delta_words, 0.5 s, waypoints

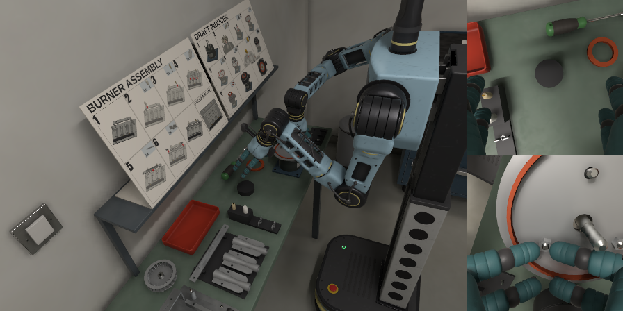R 152 792 1037, 0 100 8, -100 0 -4, 7, tips 19 -12 109, 19 11 109, -19 11 109, -19 -11 109. L -29 691 835, -38 87 33, 65 0 76, 112, tips 19 66 131, 19 -66 131, -19 -66 131, -19 66 132. Base. Camera 876, -8 62 78, 99 13 0

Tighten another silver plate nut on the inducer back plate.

R right 0 ccw 1 close 7t500505500i500495500m500495500r500505500 L right 0t500500500i500500500m500500500r500500500
